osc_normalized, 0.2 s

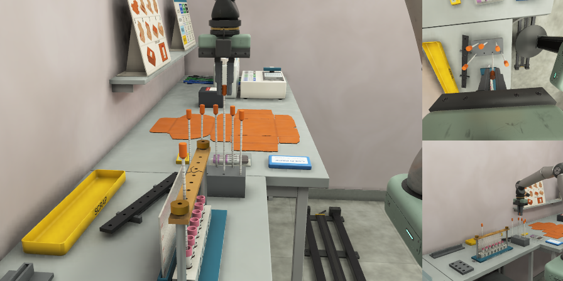R 514 -70 261, 0 0 -100, -100 0 0, 11. Camera 451 895 442, 9 -95 -30, -100 -9 0

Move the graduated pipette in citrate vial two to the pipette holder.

[0.007, -0.007, -0.002, 0.000, 0.000, 0.000, 0.85]
